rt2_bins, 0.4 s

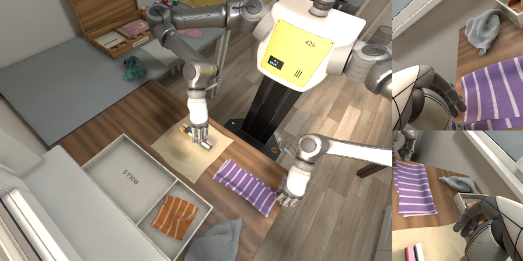R 557 -109 133, 0 0 -100, 71 71 0, 59, tips 12 13 134, 25 88 135, 6 89 135, -11 89 132. L 521 267 35, 4 2 -100, -93 -35 -4, 14, tips 16 -35 135, 25 -66 135, 6 -66 136, -11 -66 132. Base. Camera 921 121 774, -46 -32 -83, -64 77 6

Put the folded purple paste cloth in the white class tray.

0 128 174 124 128 128 163 104 128 127 128 128 129 128 128 129 128 128 129 128 127 138 143 127 132 99 213 128 129 128 128 127 128 128 127 128 128 127 128 128 128 128
